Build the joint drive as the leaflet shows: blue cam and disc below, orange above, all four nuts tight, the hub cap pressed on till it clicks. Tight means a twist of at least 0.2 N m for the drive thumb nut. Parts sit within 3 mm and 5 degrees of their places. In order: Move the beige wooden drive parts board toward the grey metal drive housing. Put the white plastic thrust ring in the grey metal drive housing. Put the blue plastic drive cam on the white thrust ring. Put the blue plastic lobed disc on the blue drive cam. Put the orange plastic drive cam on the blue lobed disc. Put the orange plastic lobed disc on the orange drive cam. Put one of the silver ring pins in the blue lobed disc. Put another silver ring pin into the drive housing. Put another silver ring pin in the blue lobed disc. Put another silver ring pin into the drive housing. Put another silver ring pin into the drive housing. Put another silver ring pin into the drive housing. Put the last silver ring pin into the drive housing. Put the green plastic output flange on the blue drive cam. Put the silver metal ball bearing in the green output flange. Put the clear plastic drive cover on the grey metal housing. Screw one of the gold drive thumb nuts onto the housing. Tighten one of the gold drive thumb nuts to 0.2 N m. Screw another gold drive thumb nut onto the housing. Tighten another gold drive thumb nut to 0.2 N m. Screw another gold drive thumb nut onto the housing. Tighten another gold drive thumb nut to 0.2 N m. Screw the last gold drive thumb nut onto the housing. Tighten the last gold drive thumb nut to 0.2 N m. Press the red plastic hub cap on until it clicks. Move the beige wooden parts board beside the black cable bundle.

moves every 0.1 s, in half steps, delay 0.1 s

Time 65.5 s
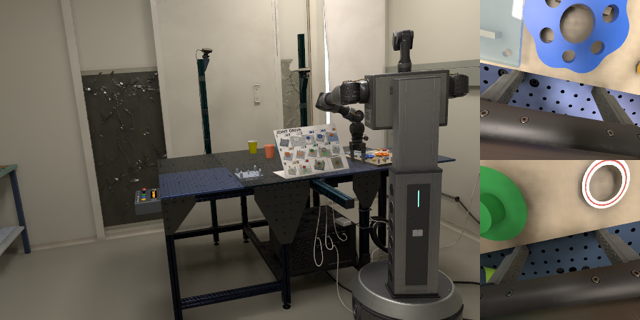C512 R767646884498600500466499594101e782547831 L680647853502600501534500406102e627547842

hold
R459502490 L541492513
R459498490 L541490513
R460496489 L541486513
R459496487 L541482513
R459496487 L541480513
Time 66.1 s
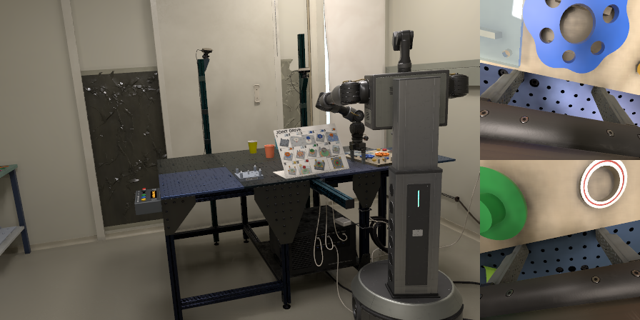C512 R767646884498600500466500594101e783547831 L680647853502600501534500406102e627547842

R459494487 L540476511
R461496486495500513500
hold
hold
L540492511
hold
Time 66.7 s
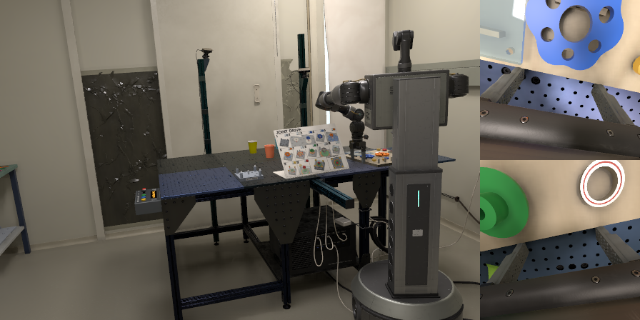C512 R767644884498600500466500594101e783546831 L680645853502600501534500406102e627545842

hold
R460510489 L540494511
R460514489 L539498509
R460518489 L537502511
R463522489 L535502512
R463518489 L535500512
R463510489
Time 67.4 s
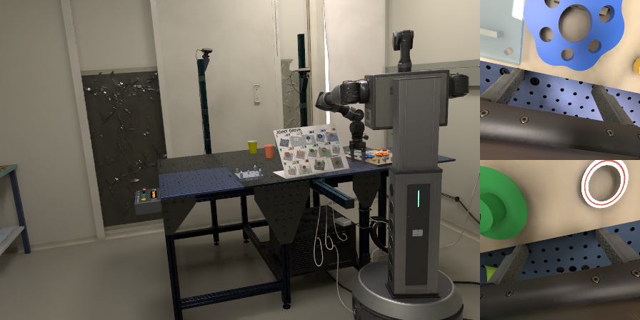C512 R767646884497600499466500594101e782547831 L680646853502600501534500406102e627546842

R461506491497500510500 L535502512505500489500
R461506491497500507500 L535502512503500493500
R461506491498500504500 L535502512503500493500
L535502512503500493500
hold
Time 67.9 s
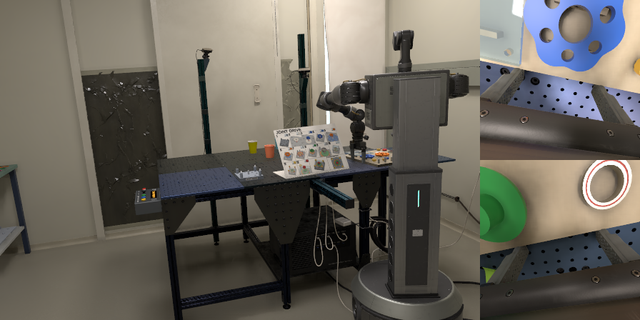C512 R767647884500600501466500594101e781548831 L680646853500600500534500406102e629546842

hold
R461504491 L537500511
R461502491 L537498511
R461500491 L537496511
R461498491 L537494511
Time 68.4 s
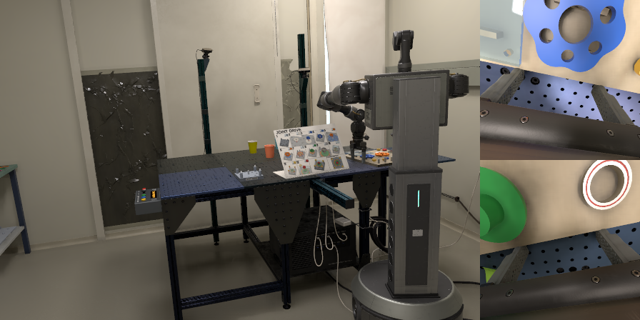C512 R767647884501600501466500594101e782547831 L680646853499600500534500406102e629546843

R461496491 L537492511
R461494491 L537490511
hold
hold
L536490509
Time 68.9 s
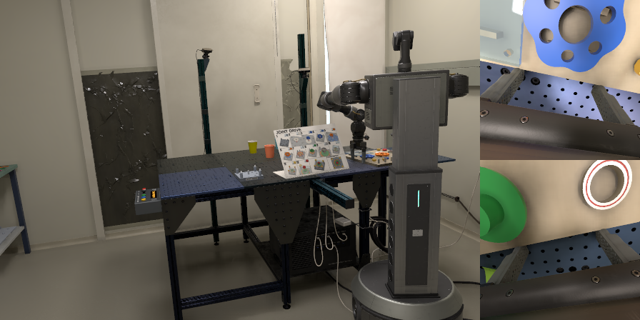C512 R767647884501600501467500594101e782547831 L680646853499600499534500406102e630545843

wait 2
R460492489 L536488509
R460490489497500510500 L536486509
R460488489 L536484509
R460486489 L536480509
R460484489 L535478507
R460484489 L535478507
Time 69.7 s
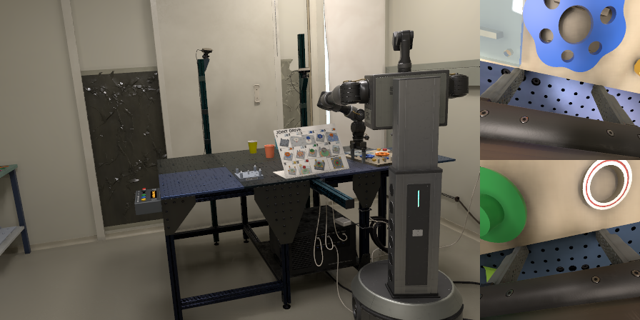C512 R768646884501600501467500594101e783546831 L680646854499600499533500406102e630545843

hold
hold
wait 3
R461490491497500510500 L533482506505498489500
R464490491497500507500 L532482507
R467490492 L529484506504498492500
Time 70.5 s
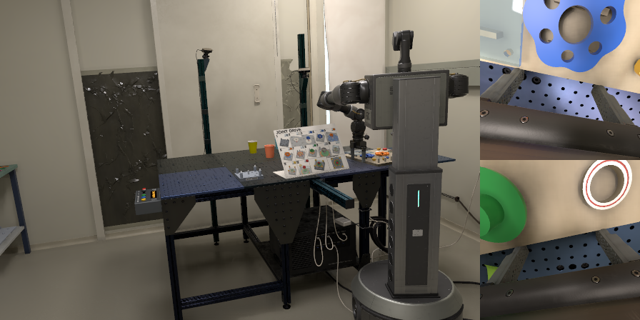C512 R768645884501600501467500594101e783546831 L680645854498600499533500406102e630545843

R468490493497500507500 L526484506
R470490492 L525484504504500492500
R473490492
L525484504
R474490494499500506500
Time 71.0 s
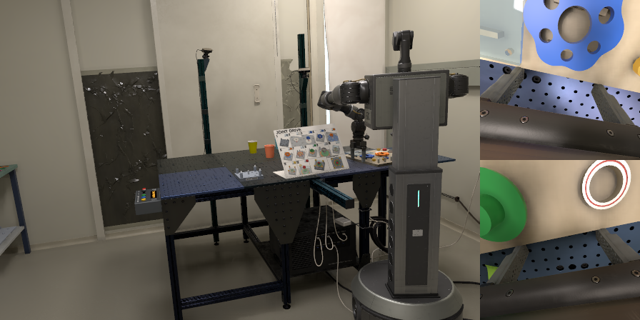C512 R767645884502600500467500594101e782546831 L680645854497600500533501406102e630544843

hold
hold
hold
R486494490499500506500 L518494497501500494500
R496496488500500503500 L513500491
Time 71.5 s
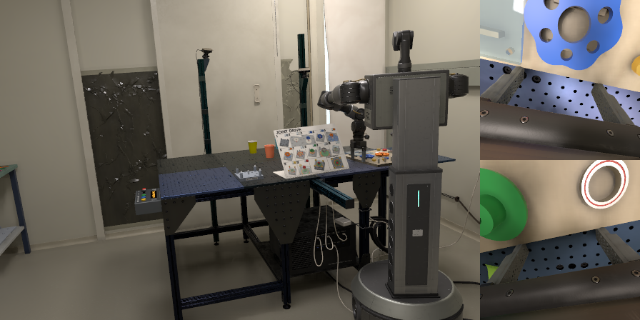C512 R767645884503600501467500594101e782546831 L680645853497600500533501406102e630544843

R503498490 L506504488500500497500
R508502497498500501500 L497506490
R508508501 L495510493
R504510502 L496512498
R493508497 L504508502
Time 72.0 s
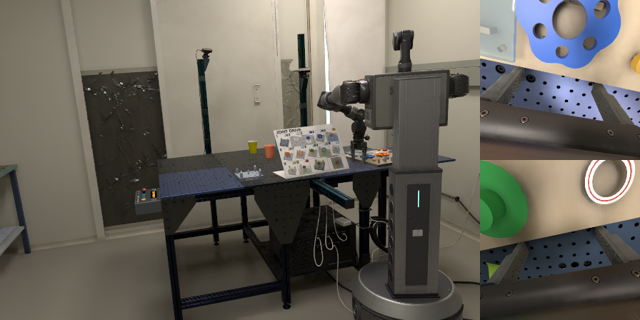C512 R769646883503600501467500594101e783546831 L680646851498600500533500406102e630546843

R489504495501500502500 L511502505
R485500493501500504500 L516496506500500497500
R483500493497500507500 L519496506503500493500
R473500490496500508500 L527494510e506492501
R466502487496500508500 L534492513503500490500
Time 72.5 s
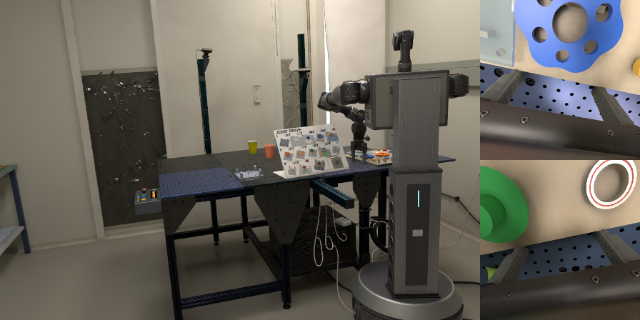C512 R768647883501600501467500594101e783547831 L680647852499600500533500406102e630547842

R461502486497500510500 L539492514505500489500
R458502486495500511500 L542490514
R455500485 L542488514
R454496486 L544484513
R454492486 L544480513
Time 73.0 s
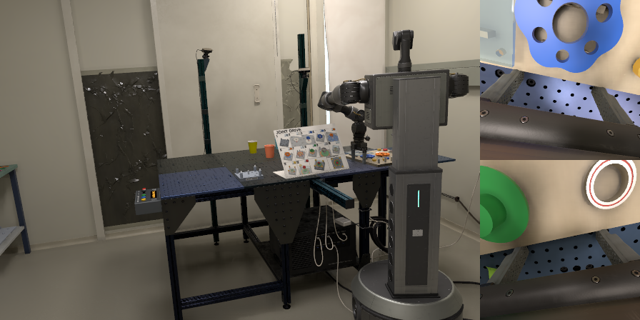C512 R768647882501600501467500595101e784547830 L680647852498600500533500405102e631546843

R454486486 L543476512505498487500
R454480486 L543468512
R454474486 L541464510
R454474486 L543466509
R454478486 L543468512
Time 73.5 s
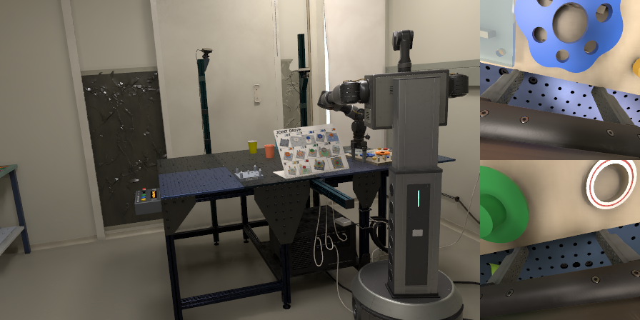C512 R768645882501600500468500595101e785545831 L681644852498600499532500405102e630544843

R452482488 L543472512
R452486488 L543476512
R452488488
hold
L543480512
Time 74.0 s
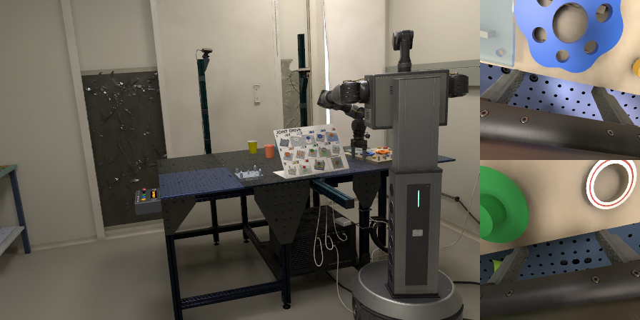C512 R768643882502600500468500595101e786544831 L681643852498600499532500405102e630543843

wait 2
R454490484 L543478512
R455488481498500511500 L543476512506500488500
R457484477498502511500 L543474512506502488500
R458480476496502512500 L544472510505502487500
R459476473496504512500 L544468510505504487500
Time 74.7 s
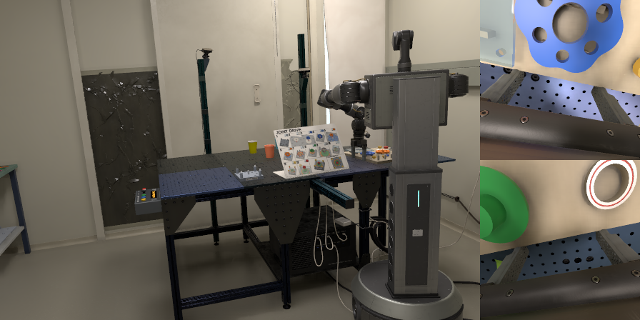C512 R769642881502600501469500595101e789543830 L680642853498600499531500405102e630542843

R460472467496506512500 L543464512505506487500
R462468463498508511500e533474494 L544460510505508487500
R463466462498510511500 L545458512505508487500
R463466462498510511500 L547458511505510487500
R462464463496510512500 L547458511505510487500
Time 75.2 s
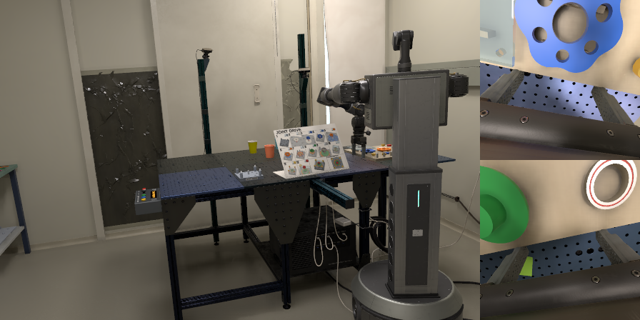C512 R771638875502600501477500597101e797538829 L681637854498600499523500403102e630538843

R462464463498510514500 L546458509505510487500
R462464463498510514500 L547460508505510487500
R460464465498510511500 L547460508505510487500
R461464466498510511500 L550460509504510485500
R461464466499510513500 L549460507504510485500
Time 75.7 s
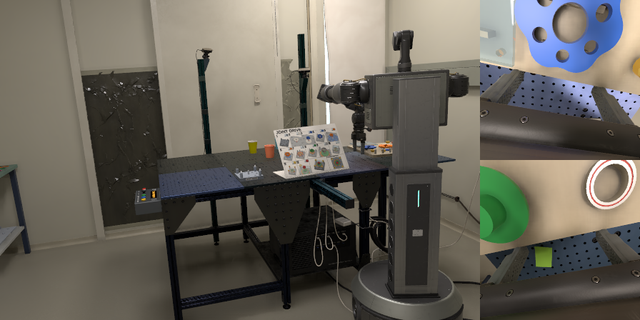C512 R773632867502600501487500599101e807534825 L681631855498600499513500401102e630534844

R461464469499510513500 L551460506504510485500
R460468472499510513500 L551464506502508486500
R460472475499508513500 L551470506502508486500
R458478478499506513500 L551478503504506485500
R457482484501506512500 L548482503504504485500
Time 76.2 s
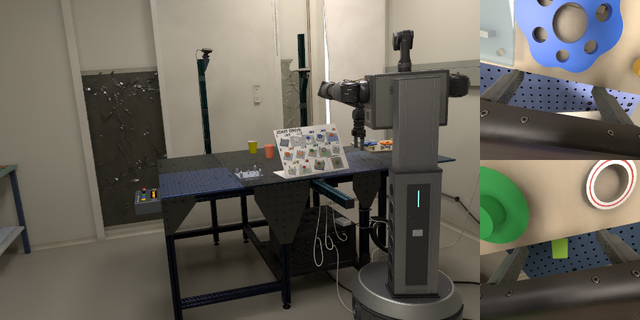C512 R775627859502600500497500600101e814532822 L682626857498600499503499400102e631530844

R456486490 L547484501504502485500
R455486495500502514500
L548484498502500486500
hold
hold
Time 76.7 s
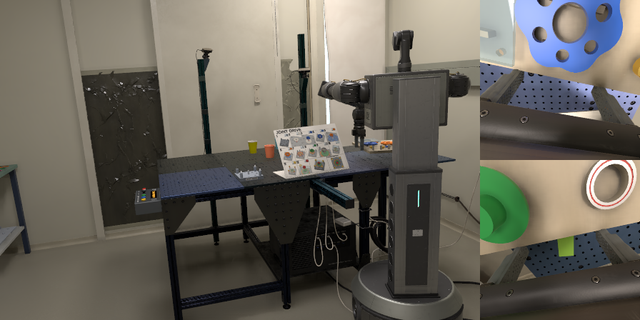C512 R776627857502600500500500600101e816532821 L683626857498600499500499400102e632529844

R451484500
hold
R454482501 L545484498
R455480502501500512500 L543486499
R457480501 L542488497
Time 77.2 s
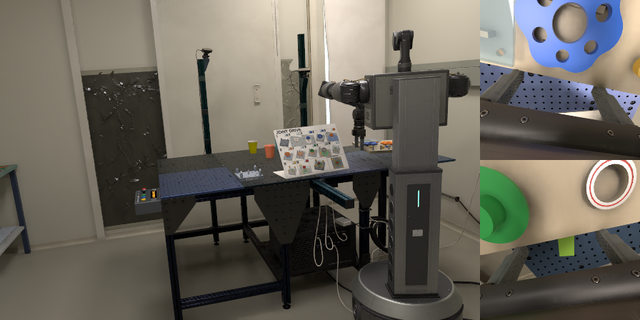C512 R776627857502600500501500600101e816532821 L683626857497600499500499400102e632529844

hold
hold
hold
L543484499
B497500500
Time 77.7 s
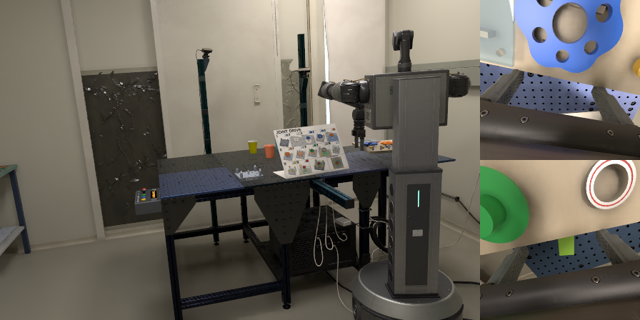C512 R776626857502600500501500600101e816531821 L683627857498600499500499400102e631530844

B492500500
L541482495504498488500 B486500500
B481500500
B476500500
B470500501
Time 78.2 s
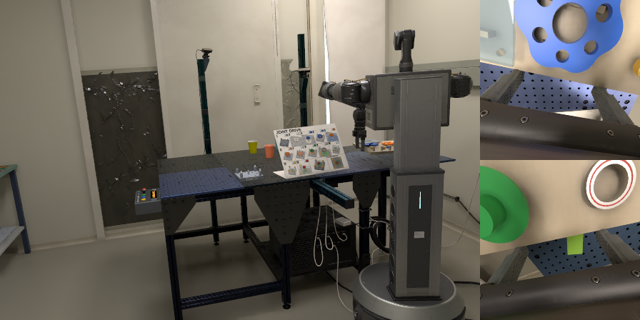C512 R775627850502600500501500600101e815531815 L682627850498600499500499400102e631530838

L542484497 B465500501
B460500501
B455500500
B451500500
B447500500
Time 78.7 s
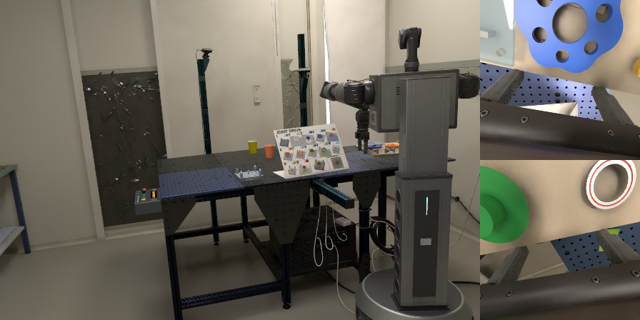C512 R773627829502600500501500600101e814531795 L680627829498600499500499400102e629530818

B443500500
B439500500
B437500500
B434500500
B431500500
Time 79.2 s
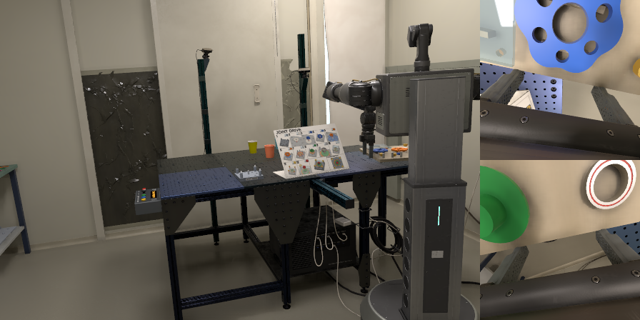C512 R770626796502600500501500600101e811531764 L678627796498600499500499400102e627530787

B430500500
B429500500
B426500500
B426500500
B427500500
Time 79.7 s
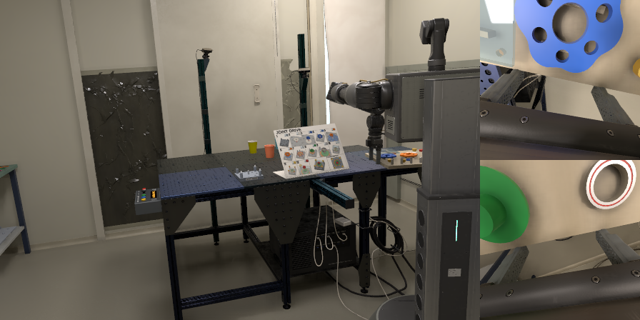C512 R767627757502600500501500600101e807532725 L674627757498600499500499400102e623530748

B426500500
B428500500
B428500500
B430500500
B432500500
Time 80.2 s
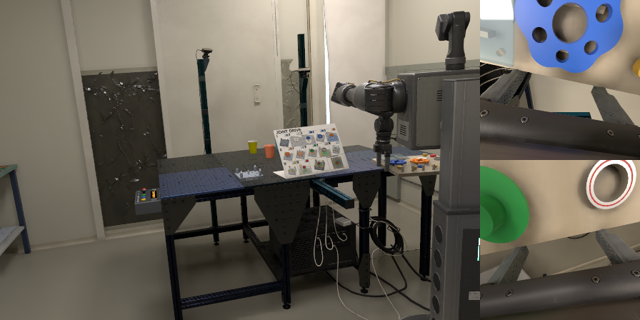C512 R763626717502600500501500600101e804532685 L671627717498600499500499400102e620530708

B434500500
B437500500
B442500500
B444500500
B448500500
